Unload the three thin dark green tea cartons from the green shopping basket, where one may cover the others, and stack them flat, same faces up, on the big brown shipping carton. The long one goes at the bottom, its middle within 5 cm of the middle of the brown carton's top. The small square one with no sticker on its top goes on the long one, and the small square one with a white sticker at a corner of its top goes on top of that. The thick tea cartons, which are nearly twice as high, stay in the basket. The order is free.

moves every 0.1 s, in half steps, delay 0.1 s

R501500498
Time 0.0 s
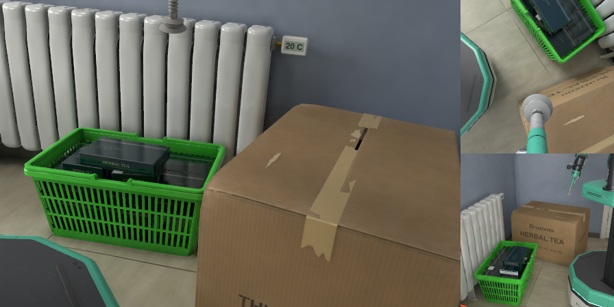C523 R477527425498597526565482573040e439397382

R496502505
R491508516501502498500
R480520536499504497500
R467534557499506496500
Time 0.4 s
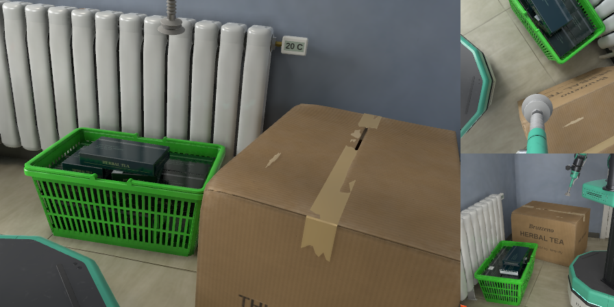C523 R476529428499597526566481573040e439398383

R458542573500506494500
R454546580500508494500
R453546584499508496500
R452546586501508498500
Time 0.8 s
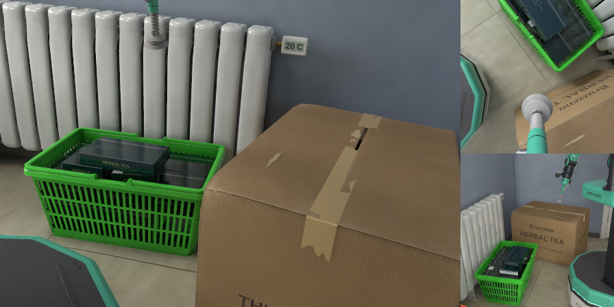C523 R465540446505597524569480569040e438404399

R454546586503508499500
R454546586504508499500
R452546586504508501500
R452544586504508501500
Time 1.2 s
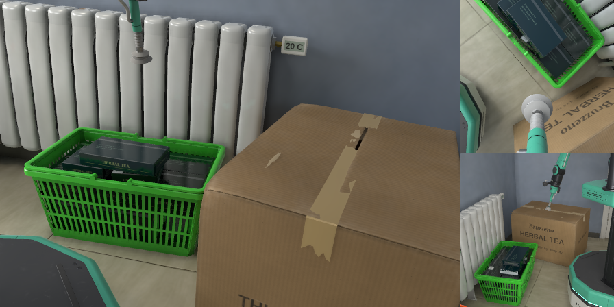C523 R455551465507597524573479565040e436413416

R452546586506508502500
R451546587508508502500
R451544587508508502500
R452544586510506503500
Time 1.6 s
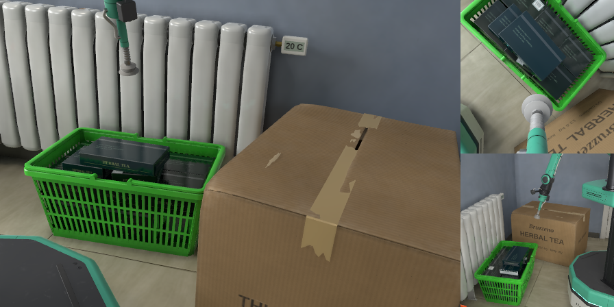C523 R446561482507596527576478561040e432422427

R453544582510506503500
R458540575510506503500
R465530558508506502500
R478520537506504502500
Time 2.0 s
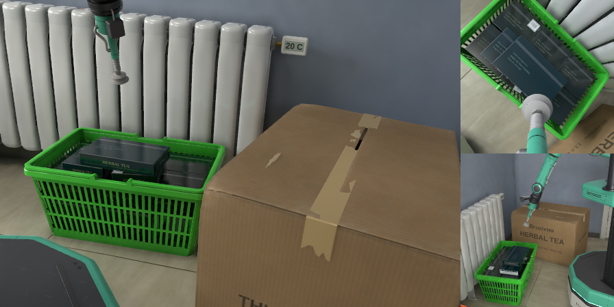C523 R436571499506595532579476556040e426436436

R488508519
R496502505
hold
hold
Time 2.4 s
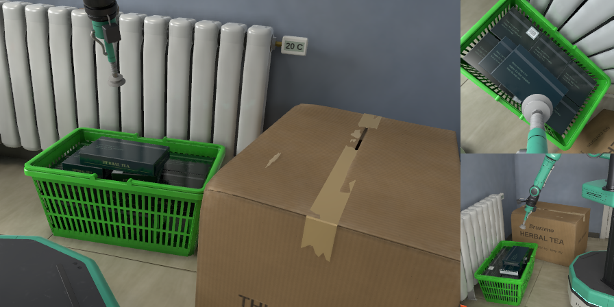C523 R434573504506594533580476555040e424441438

hold
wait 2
R501496498
hold
hold
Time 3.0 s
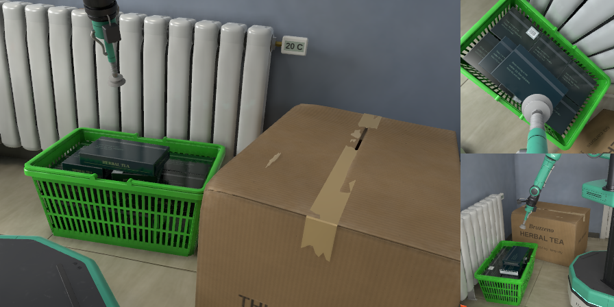C523 R434572503506594533580476555040e424440438

R501498498
R501502498
R501514498e502518501
R501528498e502532501
R501542498e501544503
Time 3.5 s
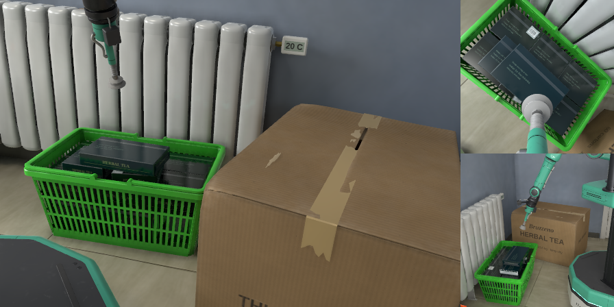C523 R434575503506594533580476555040e424442438

R501544498e501546504
R501538498e501540503
R500526500e500530500
R501526498e500530500
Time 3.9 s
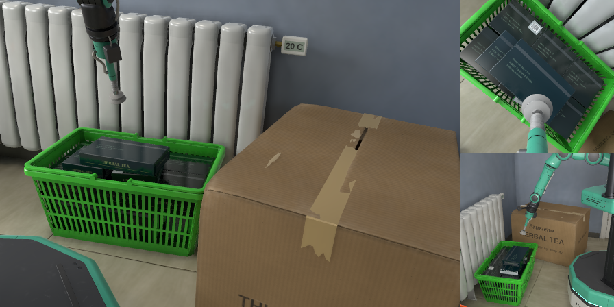C523 R434584503506594533580476555040e424451439

R501526498e500530500
R501528498e500532500
R500528500e500532500
R501530498e500532500
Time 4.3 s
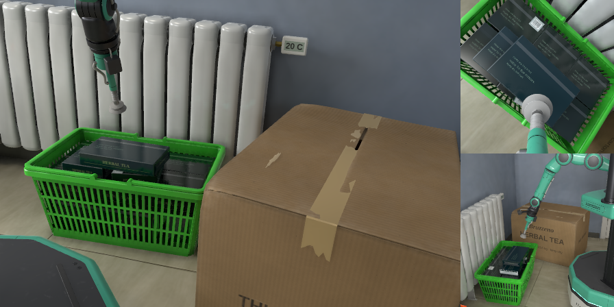C523 R434591503506594533580476555040e424457439

R500528500e502532501
R501526498e500530500
R500526500e500532500
R501524498e501528498
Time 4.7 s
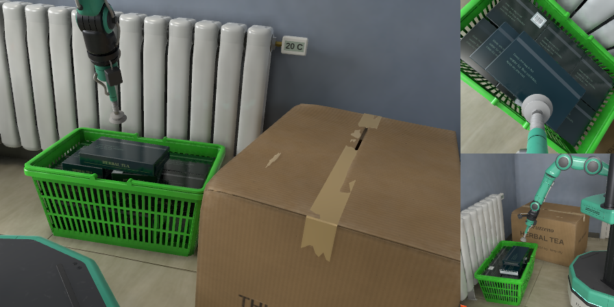C523 R434597503506594533580476555040e424464439

Re499516496
hold
hold
hold
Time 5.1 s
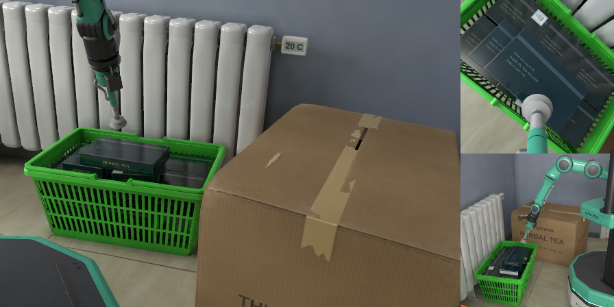C523 R434600503506594533580476555040e424468438

hold
R499510502
R501522504
R500540506
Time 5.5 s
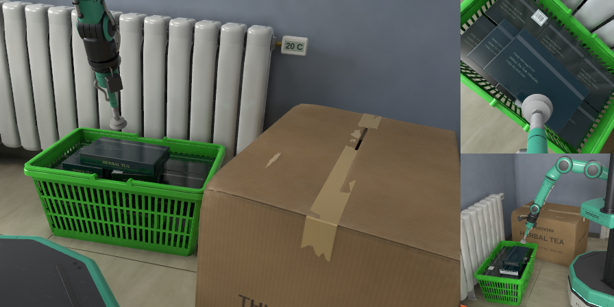C523 R434602504506594533580476555040e424470439

R500554513502500501460
R500566515
R502566515
R502558513
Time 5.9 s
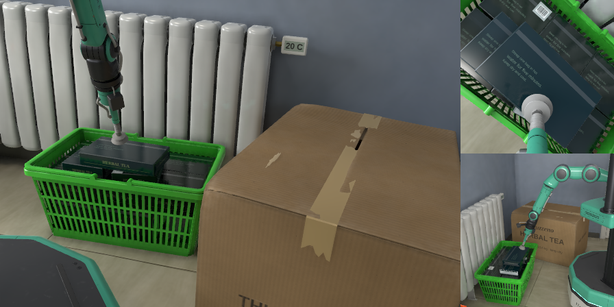C523 R434614506505594533580476555040e424480441

R500546513
R501532511
R502524507
R503520505
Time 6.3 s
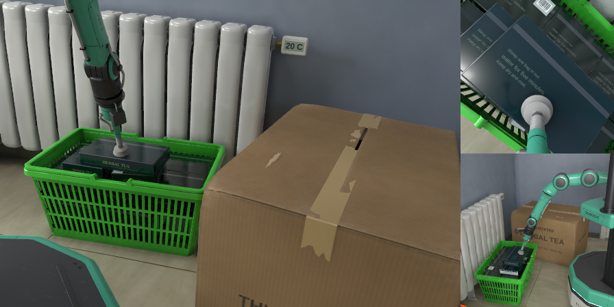C523 R434624509505594534580476555000e424492442

R501518503
R499512502
hold
hold
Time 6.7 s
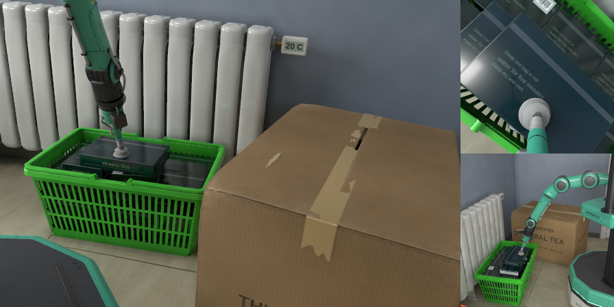C523 R434626510505594533580477555000e424497442

R502508501
hold
hold
R502494501
R502478501505502497500
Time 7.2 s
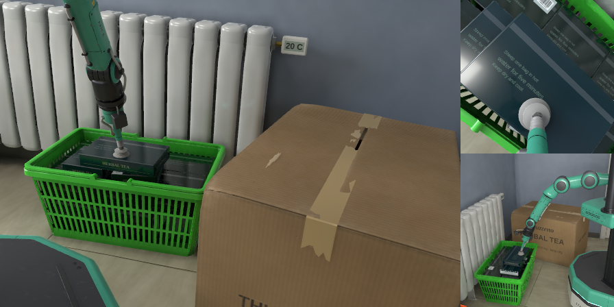C523 R434626510505595532580477555000e424498442

R504446501504506499500
R508420501502510501500
R525408493502514501500
R541408482503514499500
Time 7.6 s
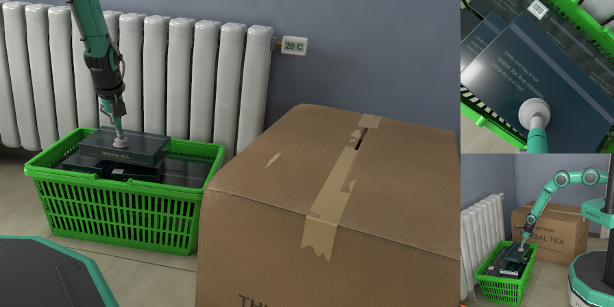C523 R435615510506594533583476551000e424487442

R557418472501514498500
R568428469500514500500
R576434465500514500500
R578436464502514501500
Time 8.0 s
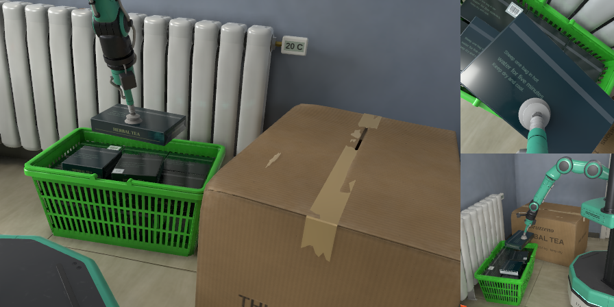C523 R446597504510594532588477542000e429469437

R579440462503514499500
R581442463501514498500
R584446459501514498500
R586450460501514498500
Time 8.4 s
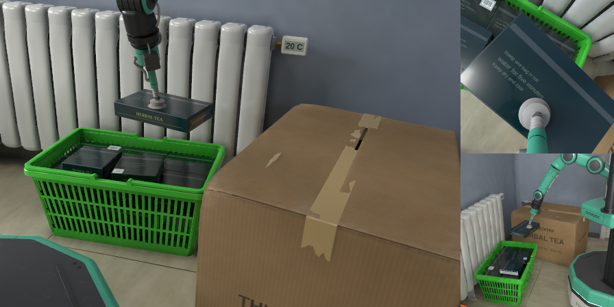C523 R463583496513595530592477532000e437456430

R587454458500514500500
R589456457503514499500
R590462455503514499500
R592466456501516498500
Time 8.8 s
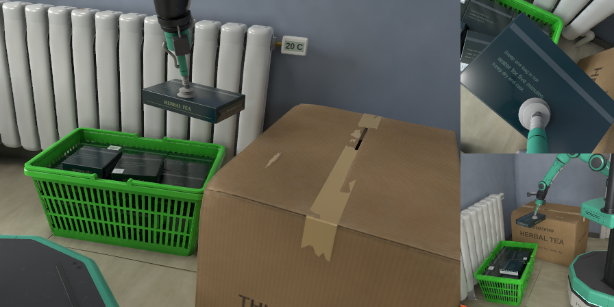C523 R482573486516595528595478523000e445449421

R592470456501518496500
R593474452503520497500
R595480450503520497500
R595484452503520497500
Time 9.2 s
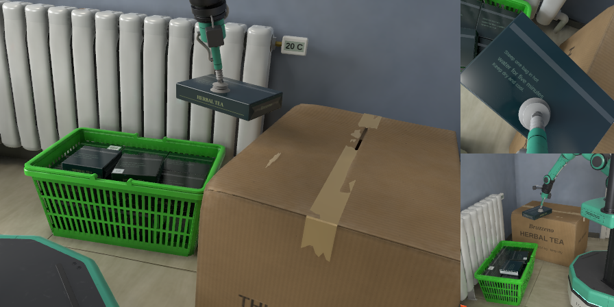C523 R502566476520595525597477510000e453447414

R595490452503520497500
R595492450503520497500
R595496450504520495500
R595500450502518494500
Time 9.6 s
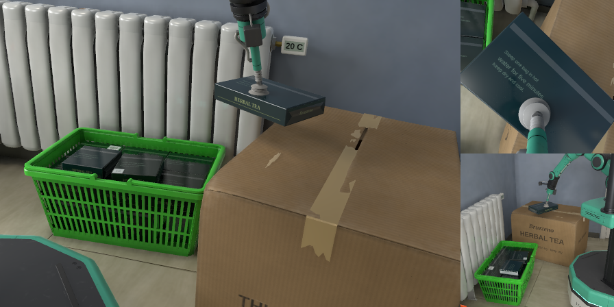C523 R523564465523594523597477495000e461449408

R593504450501518496500
R595508452503518497500
R594516454504520495500
R591526457501518496500
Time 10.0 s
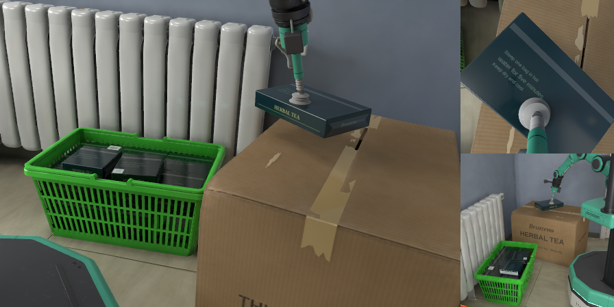C523 R546565453528594519595476479000e473459403

R579542468500514500500
R560554481499510504500
R538548493497504503500
R521530500497500501500
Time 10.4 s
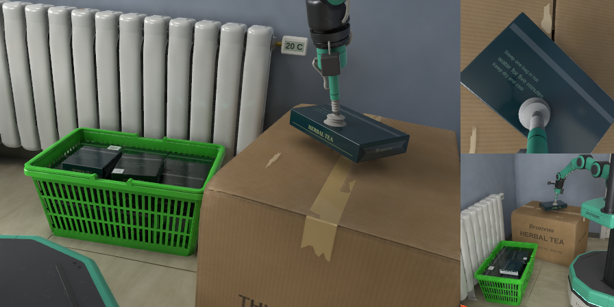C523 R560573447527595515593479471000e479474401

R510512503
R506504502
R506500502503500497500
hold
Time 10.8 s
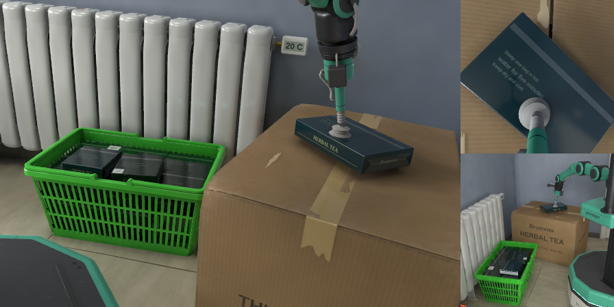C523 R562577447525596514594480471000e481482402

hold
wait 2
R505502504501500496500
R507504504
hold
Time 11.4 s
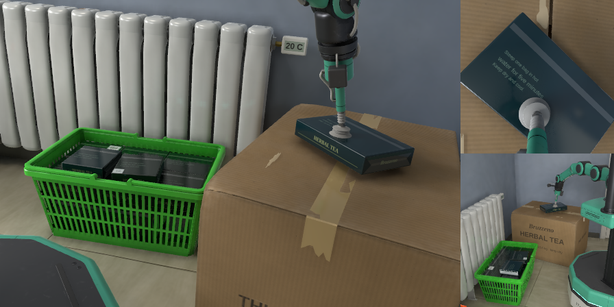C523 R562577447526596514593479471000e481482402

hold
R503500503
hold
hold
R504506499
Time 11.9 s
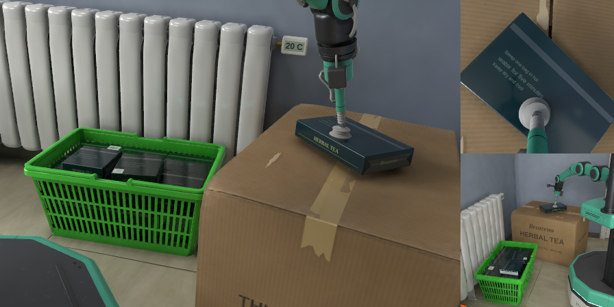C523 R562578447526596514593479471000e481483402

R504510499502502501500
R504512499
R506510500
R504512501
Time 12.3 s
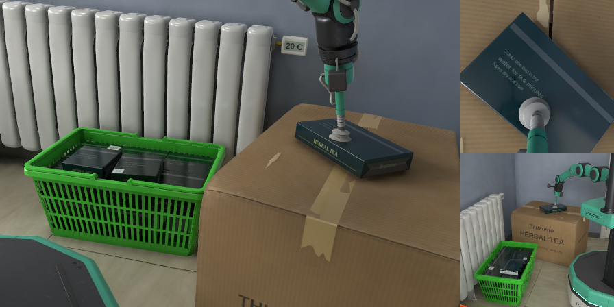C523 R562580447525596514593480470000e481485402

R504512501
R506512502
R502500501
R502500501
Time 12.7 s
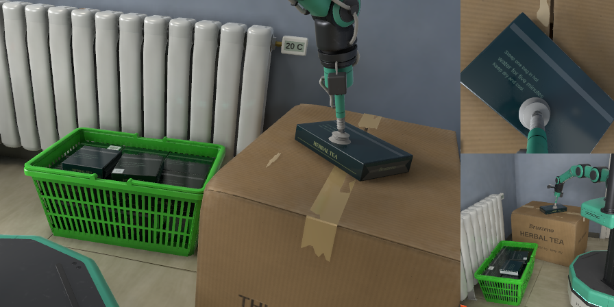C523 R562581447525596514593480470000e481487402

hold
hold
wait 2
R506500502501500498530
R506502502500500500500
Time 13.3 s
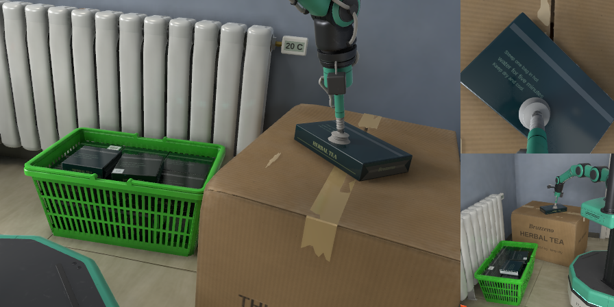C523 R562581447525596514593480470000e481486402

R506502502
hold
hold
hold
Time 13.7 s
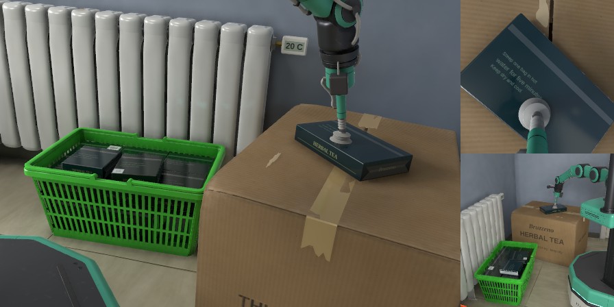C523 R563581447525596514593480470040e481486402

hold
R499498497
R497490497501500498500
R493476496502500494500
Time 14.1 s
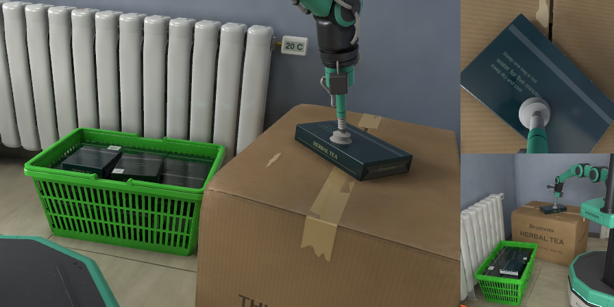C523 R563580447525596514593480470040e481485402

R482454498505500491500
R468440502506498489500
R444450512504492493500
R423478524500486500500
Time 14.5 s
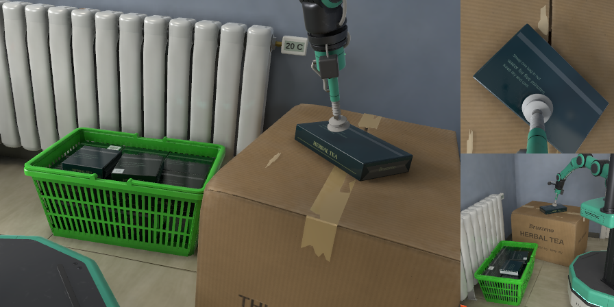C523 R557571447531593517592475471040e478469401

R411500535499482502500
R408512540499482502500
R404516539499482502500
R406516539499482504500
